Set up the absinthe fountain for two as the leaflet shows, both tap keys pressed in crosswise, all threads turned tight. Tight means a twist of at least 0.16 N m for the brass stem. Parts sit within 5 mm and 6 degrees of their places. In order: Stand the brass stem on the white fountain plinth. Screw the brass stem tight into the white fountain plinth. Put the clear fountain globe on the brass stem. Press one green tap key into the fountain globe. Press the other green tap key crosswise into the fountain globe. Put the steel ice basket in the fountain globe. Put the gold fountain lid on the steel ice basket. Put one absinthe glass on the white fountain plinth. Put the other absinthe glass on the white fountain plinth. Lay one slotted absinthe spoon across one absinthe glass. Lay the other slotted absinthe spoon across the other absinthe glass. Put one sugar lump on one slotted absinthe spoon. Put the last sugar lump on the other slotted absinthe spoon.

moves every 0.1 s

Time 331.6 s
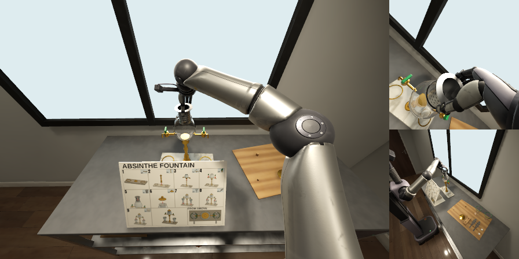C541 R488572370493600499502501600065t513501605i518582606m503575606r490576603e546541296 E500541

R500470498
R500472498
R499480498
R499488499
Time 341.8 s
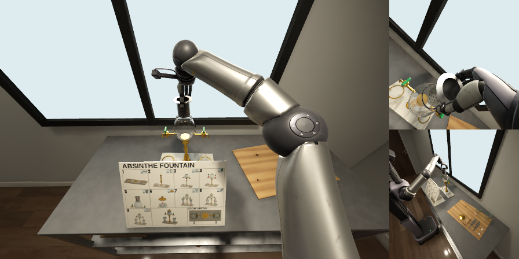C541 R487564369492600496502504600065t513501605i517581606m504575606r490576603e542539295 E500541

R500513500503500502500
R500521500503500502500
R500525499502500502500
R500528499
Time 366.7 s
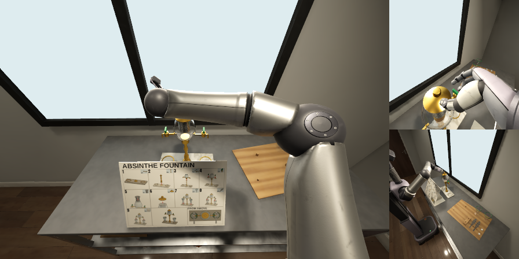C541 R490570361477572565595501532025t513513604i513565605m505537563r492534555e546537293 E500541

hold
Ri500501501
Rt500497501i500505501m500500505r500499502
Rt500489502i502513502m499506522r499499516
Rt500481500i504517500m498527538r498511536
Rt500480498i505516498m498547536r498539545
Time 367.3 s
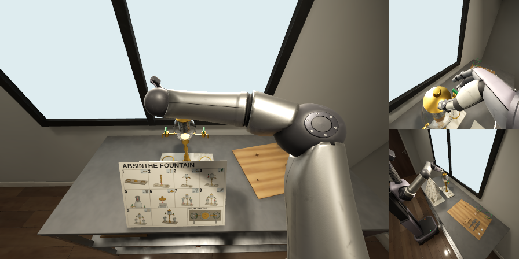C541 R490570361477572565595501532037t512506606i514574607m505538576r491532564e546537293 E500541

Ri503512497m499544521r499552532
Rm500530505r499543513
Rm500514500
Rr500512498
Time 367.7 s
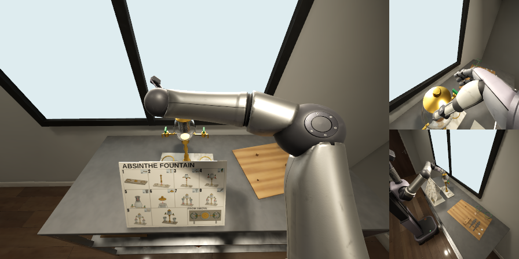C541 R490570361477572565595501532080t512490603i517589604m503585605r490582604e546537293 E500541

hold
B499493503
B497480508
B494466514
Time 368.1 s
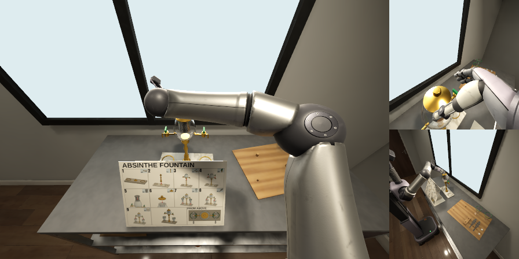C541 R491570360477573565595501532080t512489603i517589604m503589605r490590602e548537293 E500541

B492454519
B491446522
B491442523
B491443523
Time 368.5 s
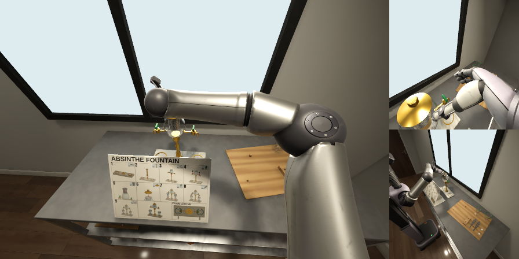C541 R490570361477572565595501532080t512489603i517589604m503589605r490590602e548537293 E500541

B492449521
B493459517
B495472512
B497487506
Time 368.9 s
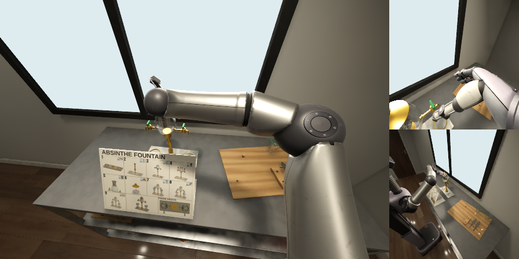C541 R490570361477572565595502532080t512489603i517589604m503589605r490590602e544537294 E500541

B498492504
B495483507
B490469513
B486456519
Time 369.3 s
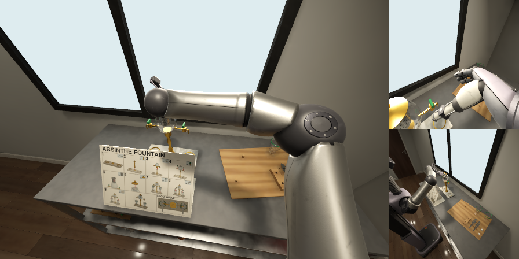C541 R491570360478573565595501532080t512489603i517589604m503589605r490590602e549537292 E500541

B484447523
B483443524
B484445524
B486452522
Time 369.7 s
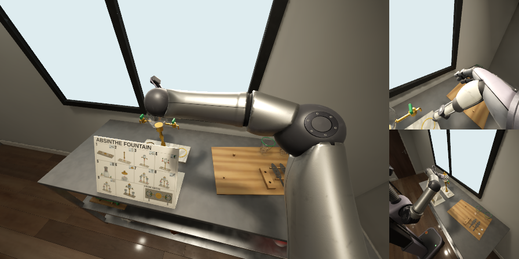C541 R490570361477572565595502532080t512489603i517589604m503589605r490590602e545537294 E500541

B488461517
B492474511
B496488505
hold
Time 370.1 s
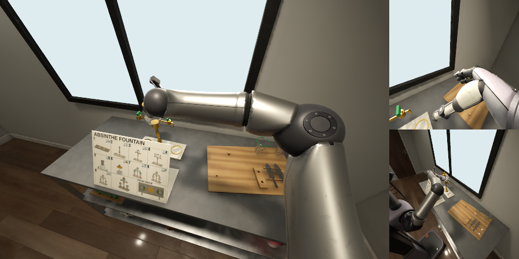C541 R490570361477572565595502532080t512489603i517589604m503589605r490590602e544537294 E500541

hold
hold
hold
hold
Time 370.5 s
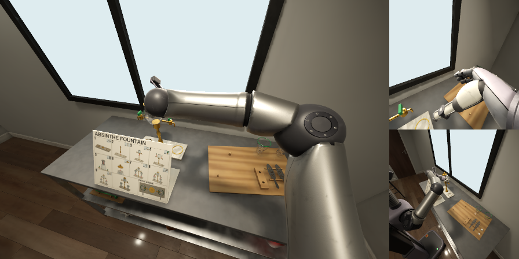C541 R490570361477572565595501532080t512489603i517589604m503589605r490590602e546537293 E500541

hold
hold
hold
hold
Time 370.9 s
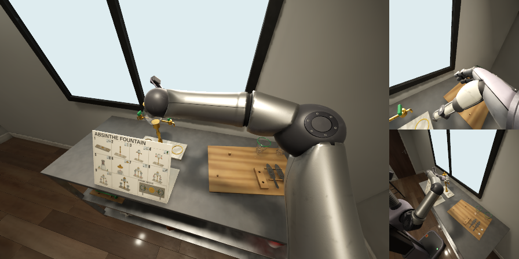C541 R490570361477572565595501532080t512489603i517589604m503589605r490590602e546537293 E500541

hold
hold
R504506506498496500500t500502501i500498501m500498500r500498500
R509513513496492500500t501500500i500500501m501500500r500500499
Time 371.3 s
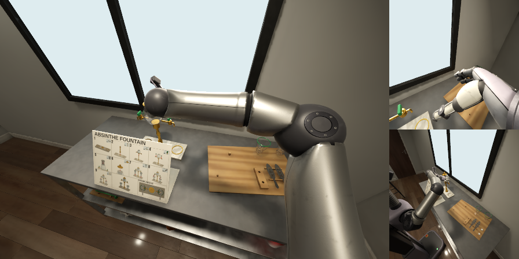C541 R490570361476573565594501533080t512490603i517589604m503589605r490590602e546537293 E500541

R519524525494485499500r500501500
R528531534494480499500t500499500m500501500r500501500
R539535540495477500500
R547536542497476501500
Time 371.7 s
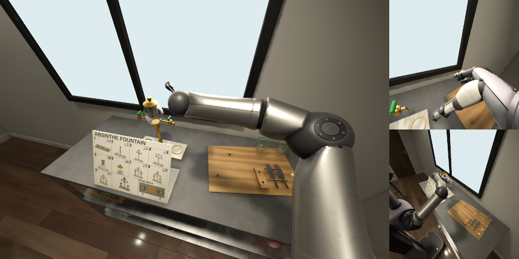C541 R498579370466577554587504550080t513490603i517587605m503589605r490590602e556543295 E500541

R556533540500478503500
R562530537503481504500
R566525531506485505500
R566522525508489506500
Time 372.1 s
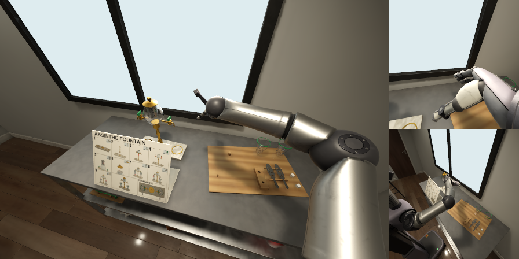C541 R515589383452575546573506568080t512489603i517587605m503589605r490590602e572552293 E500541

R562518518508493507500
R559514513509496507500e537526480
R560514508509499508500
R565514505510502508500
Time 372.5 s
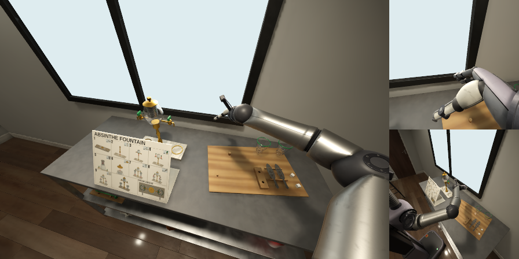C541 R535594388443566549568505573080t512489603i517587605m503589605r490590602e585560287 E500541

R567515501511505508500
R566515498511508508500
R562515495510510507500
R559516492509512506500
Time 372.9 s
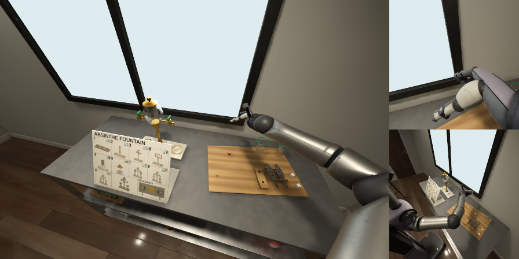C541 R556599389442555560573503568080t512489603i517587605m503589605r490590602e594567278 E500541

R558517489508514505500
R559519486508516505500
R560521483508518504500
R560523481507520503500
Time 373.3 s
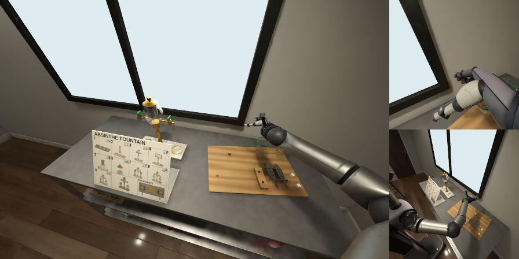C541 R575605386450546573583502555080t512489603i517587605m503589605r490590602e600574270 E500541

R559525478506522502500
R557526476505523501500
R556529474504525500500
R555531473503526500500
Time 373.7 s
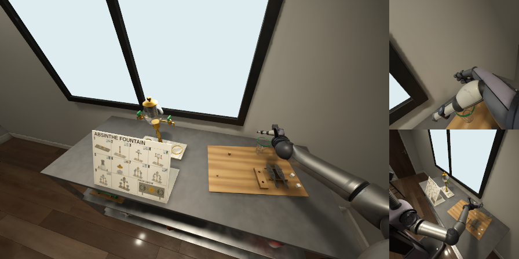C541 R595613380469540586594501534080t512489603i517587605m503589605r490590602e604578264 E500541

R553533472502528499500
R551534471500528499500e501511495
R549535470499529499500e499512500
R546534471498528499500
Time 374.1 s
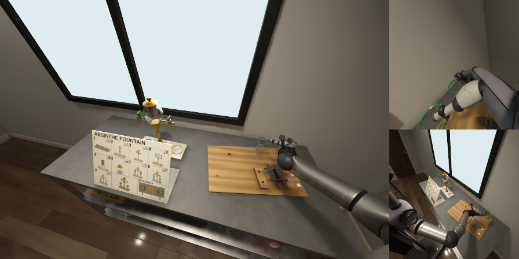C541 R613624371497540592600500504080t512489603i517587605m503589605r490590602e604582262 E500541

R538530475497524500500
R529524480497519500500
R518515487498512500500
hold
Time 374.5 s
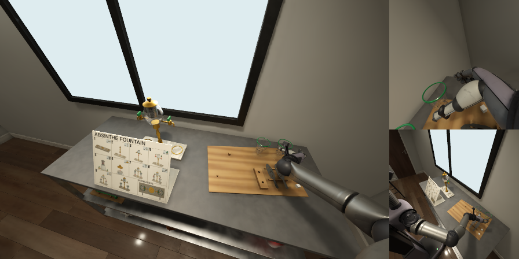C541 R625634364517542589598500481080t512489603i517587605m503589605r490590602e603585263 E500541

hold
hold
R499499499
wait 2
R501502506
